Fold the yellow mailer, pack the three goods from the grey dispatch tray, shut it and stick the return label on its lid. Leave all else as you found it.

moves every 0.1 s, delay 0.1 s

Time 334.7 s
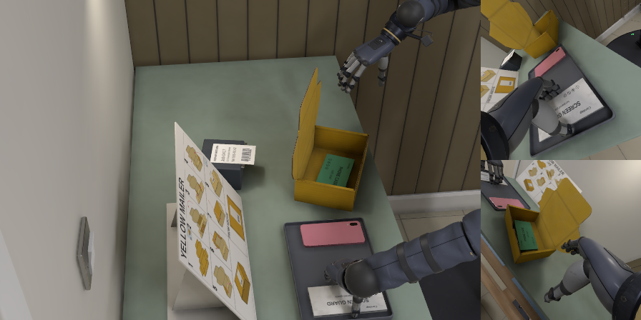C541 R587762634485598492413482454096t515488623i521606624m504607625r487607622l472605602e662736713 L563800486500600501509501400074t515498624i521409626m504409625r488411622l473411609e626708461

Li500509500m500505500r500502500l500501500
hold
hold
L500492501
L500484500
L500478499
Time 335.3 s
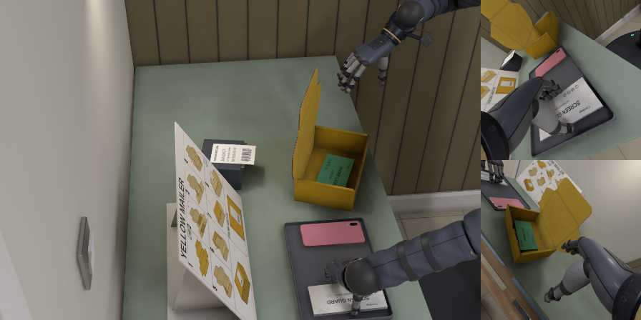C541 R587762634485598492413483454096t515488623i521606624m504607625r487607622l472605602e662736713 L563797486500600501509501400072t515496625i521409625m504408626r488412622l473412609e627706461

L500476503500499500500
L500469517500493500500
L500462534500487500500
L501461544500484500500
L500466547500483500500
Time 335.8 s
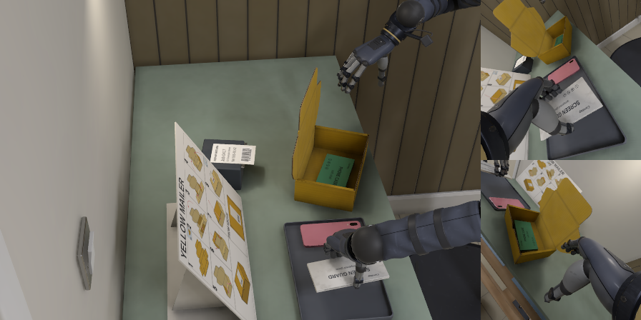C541 R587762634485598492413483454096t515488623i521606624m504607625r487607622l472605602e662736713 L563782496499600501521501402072t515496625i521409625m504408626r488412622l473412609e631698458

L500478550500481499500
L500488553501480499500
L500495552501480500500
L500497548501482500500
L500498546501483500500
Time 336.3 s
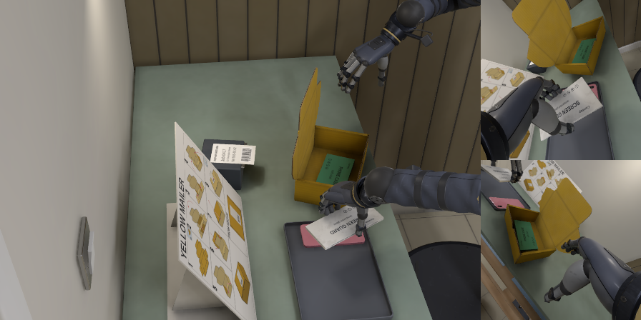C541 R587762634485598492413483454096t515488623i521606624m504607625r487607622l472605602e662736713 L563773525500600500555500417072t515496625i521409625m504408626r488412622l473412609e632696457

L500499546500482500500e481519508
L500499546500482500500e479526511
L499498549500481501500e476536516
L501501553500479500500i500510500m501506499r499502500
L500501554500480501500
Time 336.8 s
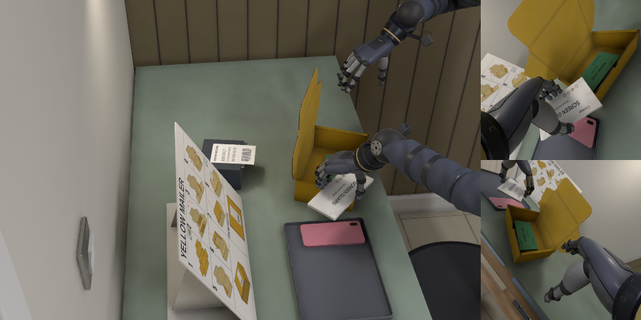C541 R587762634485598492413482454096t515488623i521606624m504607625r487607622l472605602e662736713 L564773548500600500577500437072t515496625i521409625m504408626r488412622l473412609e623707462

L500504552500484501500
L501506550500486501500
L503507549500487500500
L503507548500487500500
L503507548500487500500
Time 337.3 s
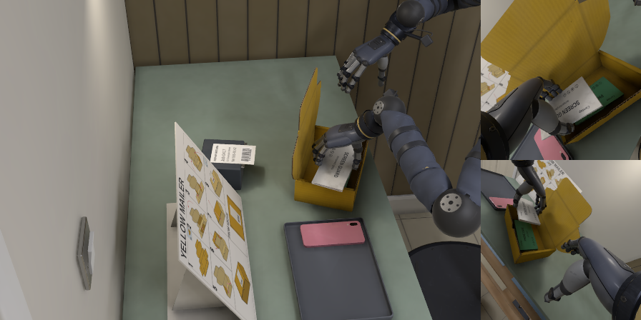C541 R587762634485598492413483454096t515488623i521606624m504607625r487607622l472605602e662736713 L564776575499600501592501461072t515496625i521409625m505408625r487413622l473412609e608732483

L503505536500491500500
L502502517
L500500502500499501500
Le498497500
hold
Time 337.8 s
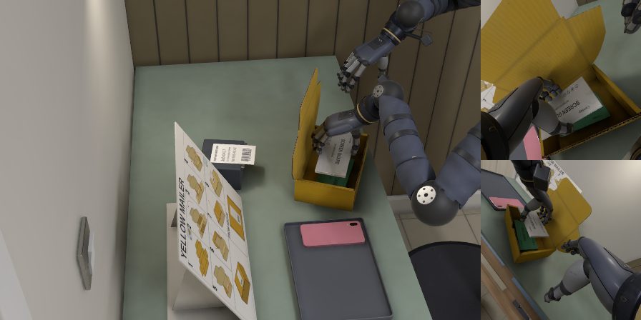C541 R587762634485598491413482454096t515488623i521606624m504607625r487607622l472605602e662736713 L565777587499600501596501472072t515496625i521409625m505408625r487413622l473412609e603743500

hold
L500500501
hold
hold
hold
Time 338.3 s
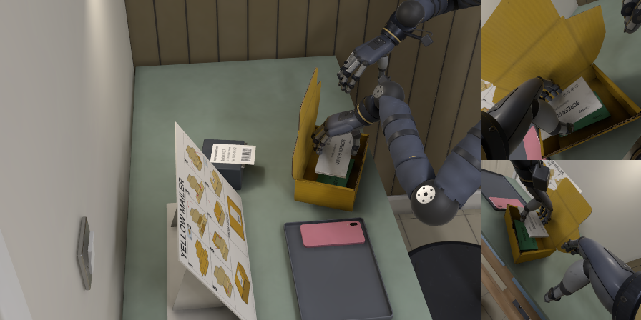C541 R587762634485598491413482454096t515488623i521606624m504607625r487607622l472605602e662736713 L565777587499600501596502472072t515496625i521409625m505408625r487413622l473412609e602742500

hold
hold
hold
hold
hold
hold
hold
Lm499506500r501501500
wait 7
L500514500
L500527501
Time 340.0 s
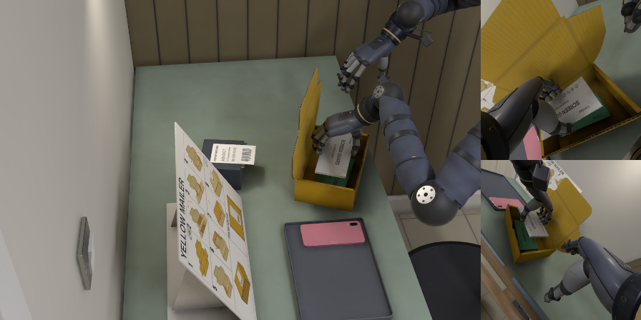C541 R587762634485598492413482454096t515488623i521606624m504607625r487607622l472605602e662736713 L565777587499600501596502472072t515496625i521409625m504408626r488414622l473412609e602742500

L500532501
L500528501
L500523500
L499517500
L500513500
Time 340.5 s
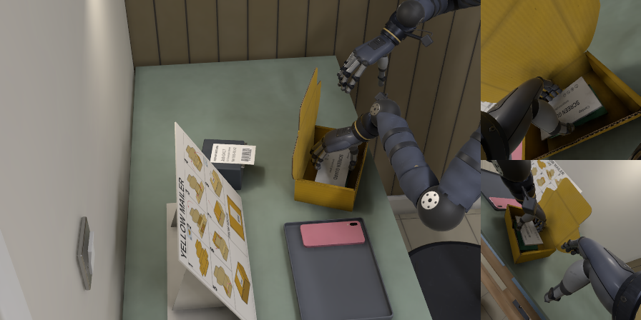C541 R587762634485598492413482454096t515488623i521606624m504607625r487607622l472605602e662736713 L565791587499600501596501471072t515496625i521409625m504408626r488414622l473412609e607746500

L500510500
L500506500
hold
Lt501484498i500508500m501507499r500502500l500502500
Lt501484498i500509500r500502500l500503500
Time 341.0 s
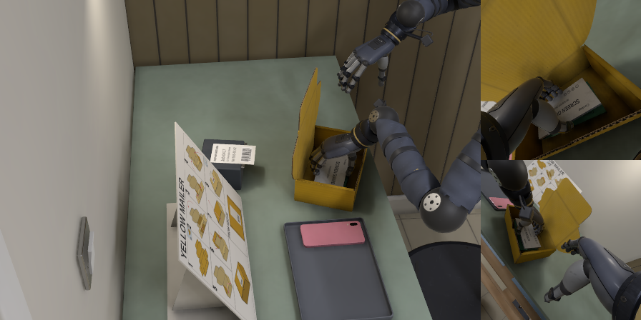C541 R587762634485598492413482454096t515488623i521606624m504607625r487607622l472605602e662736713 L565796587498600501596502472066t515492625i521412625m503409625r488414622l473412609e608748500

hold
Lr500502500
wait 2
Lt500492500i500505500m500504500
Lt500501500i500501500m500501500r500499500
Lt500502500i500498500m500498500r500497500l500498500
Lt500503500i500497500m500497500r500496500l501499500
Lt500503500i500495500m500495500r500495500l500496500
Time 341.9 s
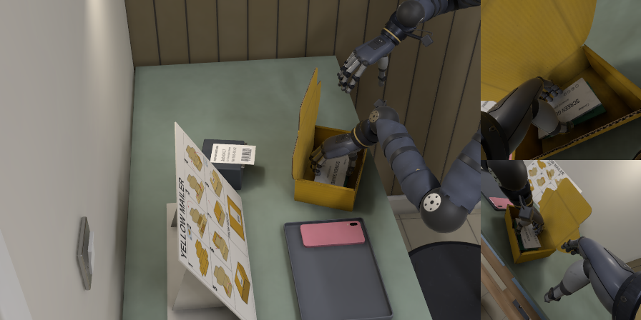C541 R587762634485598492413482454096t515488623i521606624m504607625r487607622l472605602e662736713 L565796587498600501596502472068t515493624i521411625m504409625r488416622l473414609e608748500

Lt500510500i500491500m500491500r500489500l500489497
Li500491500m500491500r500489500
L500500500i500493500
Li499499500m500501500
Li499503500m500505500
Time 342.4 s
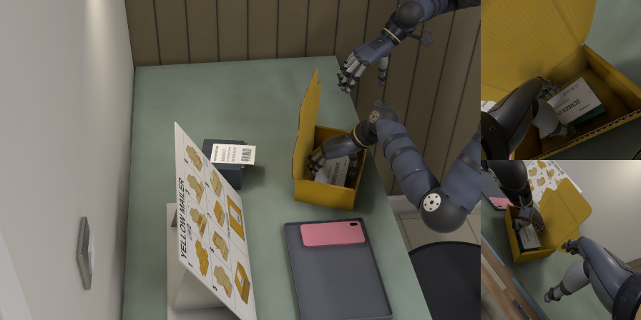C541 R587762634485598491413482454096t515488623i521606624m504607625r487607622l472605602e662736713 L565796587499600501596502472088t515502624i522400625m504398625r488403622l473404607e608748500

L500491500i500504500e494495500
L500474500
L499464493499499500500
L499466482499498499500
L498472468500498498500
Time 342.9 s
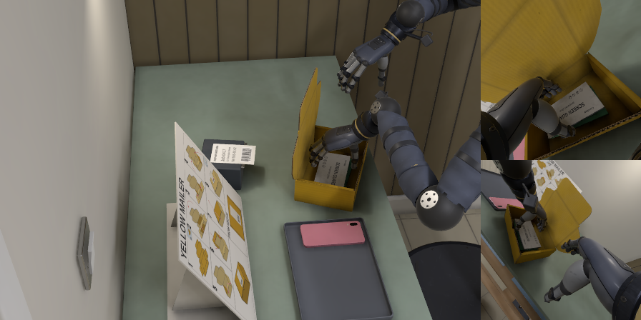C541 R587762634485598491413482454096t515488623i521606624m504607625r487607622l472605602e662736713 L565787586499600501596502472085t515503624i521403625m504403625r488402622l473404606e605745499

L498478455500497498500
L496481448500496498500e514469457
L495484445500495498500e518465456
L490486446500493497500e518465462
L484491448499489495500e515471472
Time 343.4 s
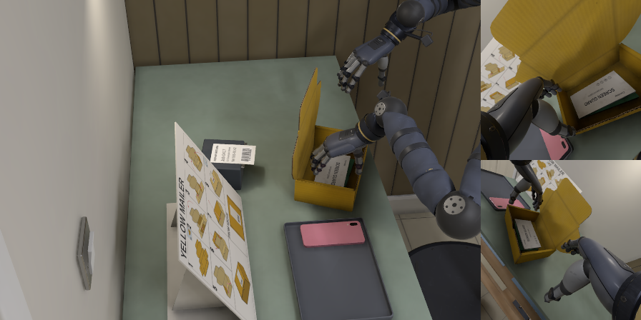C541 R587762634485598491413482454096t515488623i521606624m504607625r487607622l472605602e662736713 L563775563501600500598499478085t515503624i521403625m504403625r488402622l473404606e611731480

L477499452499486494500e510478482
L474511457499485494500
L476525463499486495500
L480538470499489495500
L487536479499493497500
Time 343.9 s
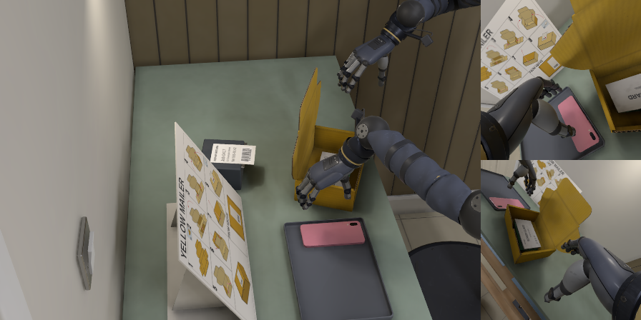C541 R587762634485598492413482454096t515488623i521606624m504607625r487607622l472605602e662736713 L552778539511599501599489502085t515503624i521403625m504403625r488402622l473404606e616722471

L494519491
L499504499500499501500
hold
hold
hold
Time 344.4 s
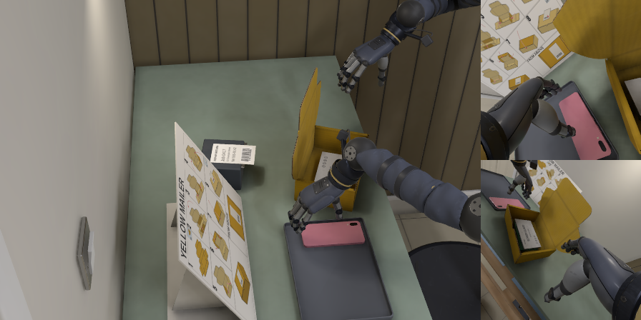C541 R587762634485598491413482454096t515488623i521606624m504607625r487607622l472605602e662736713 L549787534514599501599486508085t515503624i521403625m504403625r488402622l473404606e617724472

hold
hold
hold
hold
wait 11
L500513500
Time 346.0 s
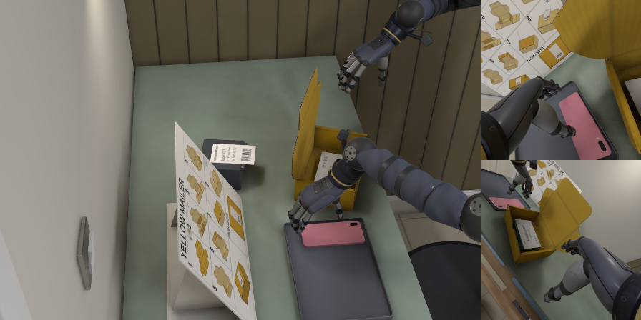C541 R587762634485598492413482454096t515488623i521606624m504607625r487607622l472605602e662736713 L549787534514599501599486508085t515503624i521403625m504403625r488402622l473404606e617724472

L499525500500499500500
L500524500
L500514500
L500509500500500500500
L501508500
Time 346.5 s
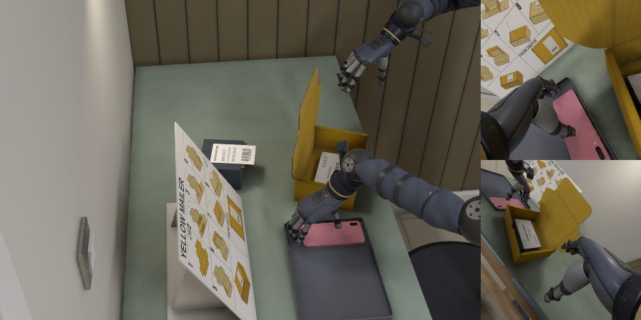C541 R587762634485598492413482454096t515488623i521606624m504607625r487607622l472605602e662736713 L548797534514599501599486509085t515503624i521403625m504403625r488402622l473404606e617728474

L503506501
L506502501
L508500501
L508500500
L507500500
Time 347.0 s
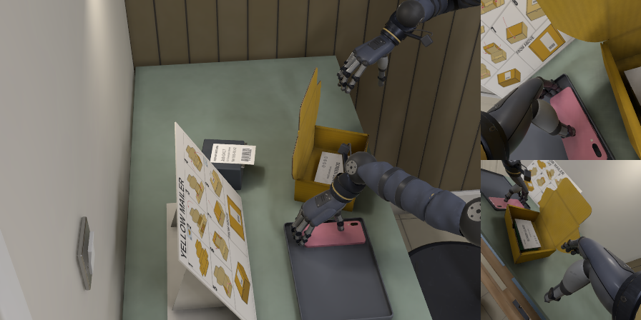C541 R587762634485598492413482454096t515488623i521606624m504607625r487607622l472605602e662736713 L551798534514599501599486509085t515503624i521403625m504403625r488402622l473404606e618729473

L507500500
L505500498500498500500
L503500495500496500500i499502500
L501500493500494500500m500502500
L501500493500494499500m500503500
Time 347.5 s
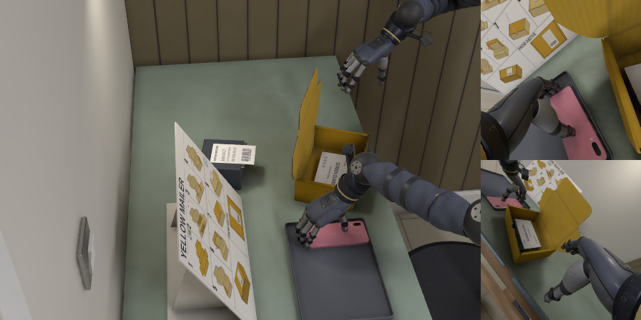C541 R587762634485598491413482454096t515488623i521606624m504607625r487607622l472605602e662736713 L553798533513599502598487513086t515503624i521402625m504401625r488402622l473404606e619728472

L501500493500494499500
L502500493500494500500i500503501
L502500493500494500500m500503500
L502499494500495500500
L502500494500494500500
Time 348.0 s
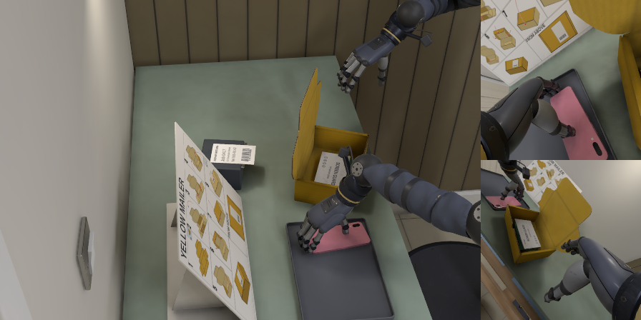C541 R587762634485598491413482454096t515488623i521606624m504607625r487607622l472605602e662736713 L553798529514599504596486523085t515503624i521403625m504402625r488402622l473404606e620728472

L503500493500494500500
L503500493500494500500m500502501e500496498
L501498494500495500500
L496491494500497500500i499503500
L492484495500501500500
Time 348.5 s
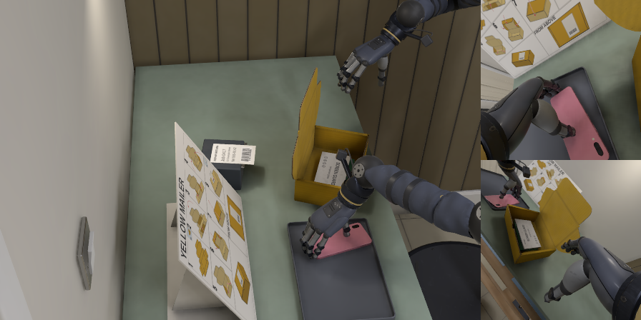C541 R587762634485598492413482454096t515488623i521606624m504607625r487607622l472605602e662736713 L554798526513599505593486533085t515503624i521403626m504404626r488402622l473404606e621726470

L496486498500511501500i499500500m500500499
L502492502501522502500i501498500m500499499
L506496504501528503500m500498500
L507497504501530503500i501499500
L507497504502529503500m500499500
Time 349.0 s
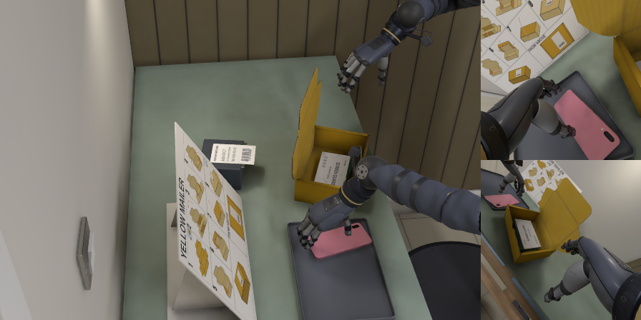C541 R587762634485598491413482454096t515488623i521606624m504607625r487607622l472605602e662736713 L554792526511599502599489501084t515503624i521404626m504403625r488402622l473404606e623720466

L506496503502529503500
L506497503502529503500
L506497503502529503500
L507496503502529503500
L506496503501529503500
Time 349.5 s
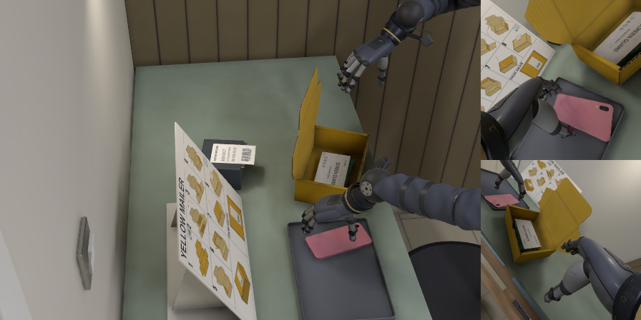C541 R587762634485598492413482454096t515488623i521606624m504607625r487607622l472605602e662736713 L557791528506600500586495449085t515503624i521404626m504403625r488402622l473404606e626711462

L506497503501529503500
L507497504502529503500
L507497503502529503500
L506497503501527503500
L504497503501518502500
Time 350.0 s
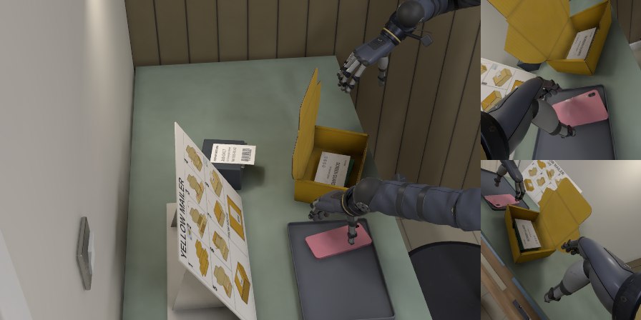C541 R587762634485598492413482454096t515488623i521606624m504607625r487607622l472605602e662736713 L560789529501600501549500413085t515503624i521404626m504403625r488402622l473404606e626708461

hold
hold
hold
hold
hold
hold
L500500500
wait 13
L505515499500504500500t500499500r500503500l499501500
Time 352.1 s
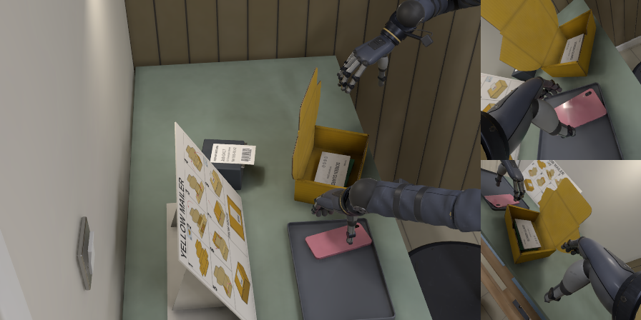C541 R587762634485598492413482454096t515488623i521606624m504607625r487607622l472605602e662736713 L561789530499600501540501408085t515503624i521404626m504403625r488402622l473404606e625709462

L508528499500508500500t500493501i500502500m500502500
L507526499t500497500m500503500
L502514500500502500500t500494501i500502500m500502500
L500509500t500501500m500501500
L500508501
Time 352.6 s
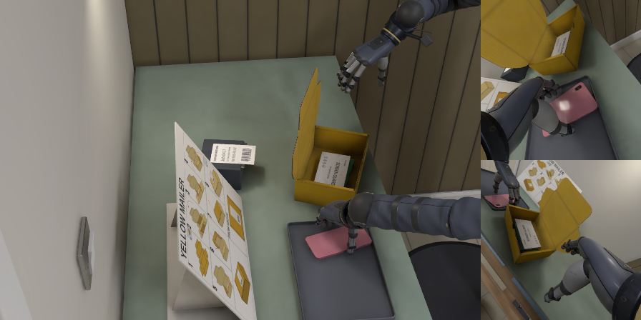C541 R587762634485598492413482454096t515488623i521606624m504607625r487607622l472605602e662736713 L563798530500600501533501406077t515498625i521406626m504405625r488405622l473408608e625713463

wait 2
L500501499
Lt500501499
Lt500502499m500501500r500501500l500501500
Lt500493500i500508500m500509500r500509500l500510501
Lt500488500i500511500m500512500r500512500l500511501
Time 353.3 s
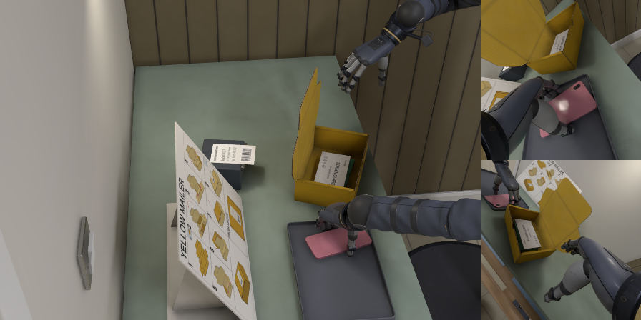C541 R587762634485598491413482454096t515488623i521606624m504607625r487607622l472605602e662736713 L563800530500600501533501405079t515500624i521406626m504405625r488405622l473409608e624715464

Lt500487500i500511500m500512500r500512500
Lt500492500i500497500m500511500r500505500
Li500501500m500501500r500501500l499495500
Lt500485501i500505500m500501500
Lt500480500i500509500m500503500r500502500
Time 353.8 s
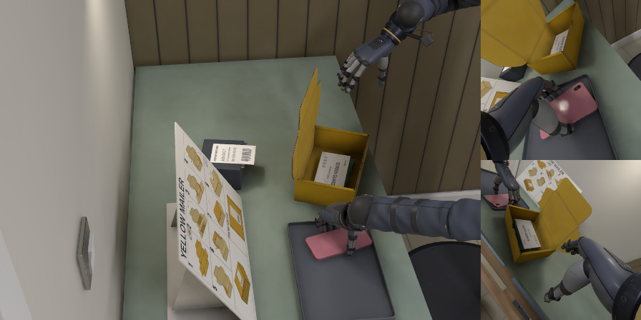C541 R587762634485598491413482454096t515488623i521606624m504607625r487607622l472605602e662736713 L563800530499600501533501405068t515497624i521412626m504414625r488415622l472417610e624715464

Lr500502500
Li499509500m500506499l501501500
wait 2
L500499500
L500492500
L500484500
L500478501
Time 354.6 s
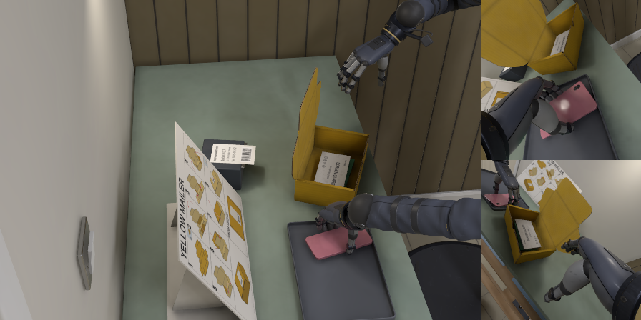C541 R587762634485598492413483454096t515488623i521606624m504607625r487607622l472605602e662736713 L563798529500600501533501406067t515495625i521413626m504413625r487414622l473415609e624714464

L500475502500499500500
L500463509500493500500
L500453518500486500500
L500456525500481500500
L500467529500478500500
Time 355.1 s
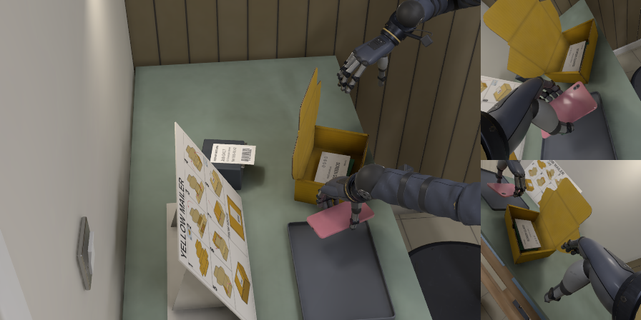C541 R587762634485598492413483454096t515488623i521606624m504607625r487607622l472605602e662736713 L563780534499600501545501411067t515495625i521413626m504413625r487415622l473415609e626706461

L500482532500475500500
L499492534500473500500
L499498537500472500500
L499499539501472500500
L501501542501478500500
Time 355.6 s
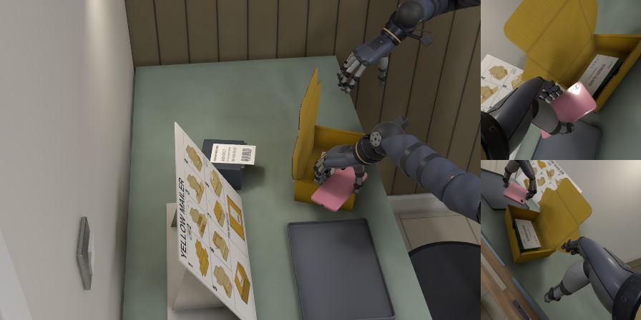C541 R587762634485598492413483454096t515488623i521606624m504607625r487607622l472605602e662736713 L563773552499600500581501441067t515495625i521413626m504413625r487415622l473415609e621713465

L502504545500485501500
L502506548500489501500
L503507549500489500500
L503507549499490500500
L503507547499491500500
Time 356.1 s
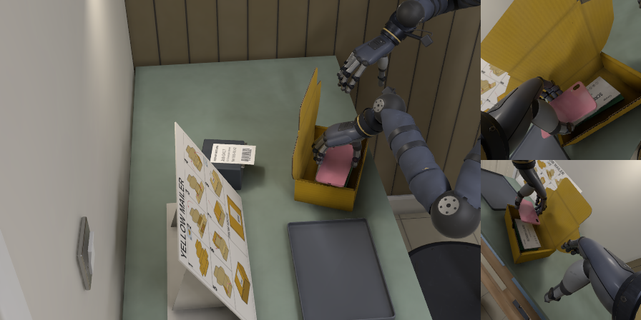C541 R587762634485598492413483454096t515488623i521606624m504607625r487607622l472605602e662736713 L564776577499600501594501465067t515495625i521413626m504413625r487415622l473415609e609736486

L502504531500494500500
L502501512
hold
L501500499500500500500
L500500500
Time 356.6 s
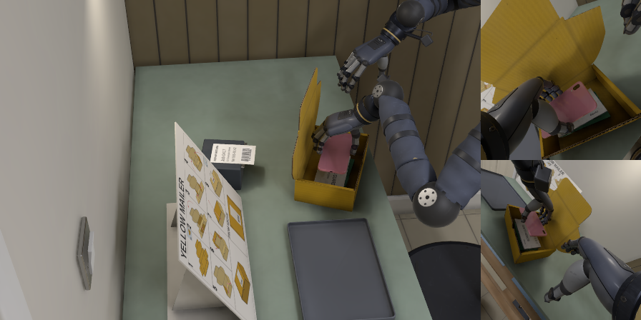C541 R587762634485598492413482454096t515488623i521606624m504607625r487607622l472605602e662736713 L565777587499600501596501471067t515495625i521413626m504413625r487415622l473415609e604745501

hold
L500499500
hold
hold
Lt499482499i501509500r500502500
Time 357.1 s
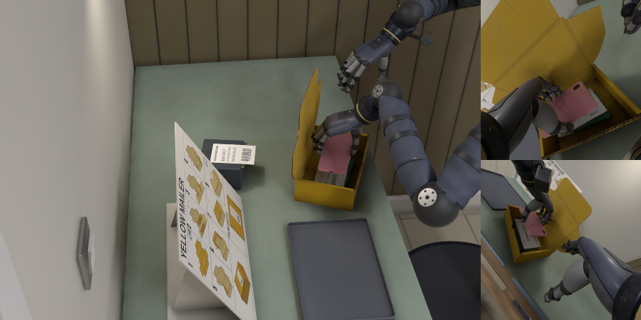C541 R587762634485598491413482454096t515488623i521606624m504607625r487607622l472605602e662736713 L565777587499600500596501472067t515495625i521413626m504413625r487415622l473415609e604745502

hold
hold
hold
hold
hold
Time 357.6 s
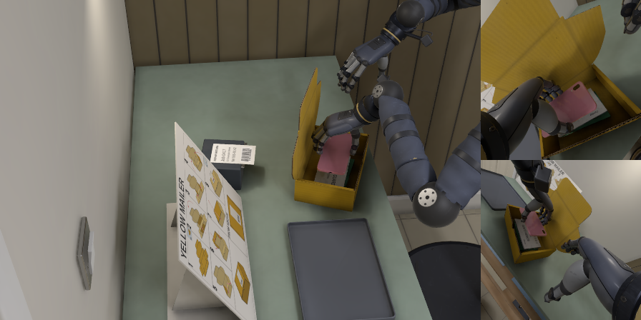C541 R587762634485598491413482454096t515488623i521606624m504607625r487607622l472605602e662736713 L565777587499600500596501472067t514495625i522413626m504412625r487416622l473415609e604745502

hold
hold
Lt502482499i499509500m500507499r500502500
hold
hold
hold
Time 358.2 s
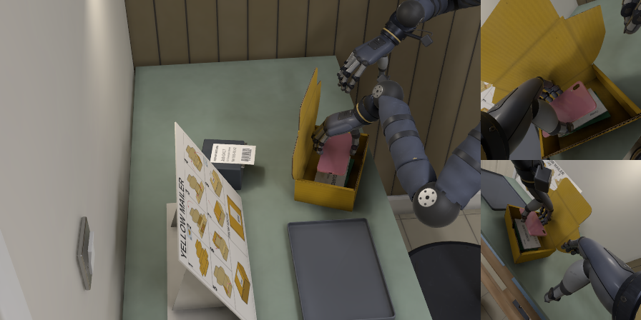C541 R587762634485598492413482454096t515488623i521606624m504607625r487607622l472605602e662736713 L565777587499600500596501472067t515494625i521412626m504412625r487417622l473415609e604745502

hold
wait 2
L500516499
L500532499
L501535499
L501527499
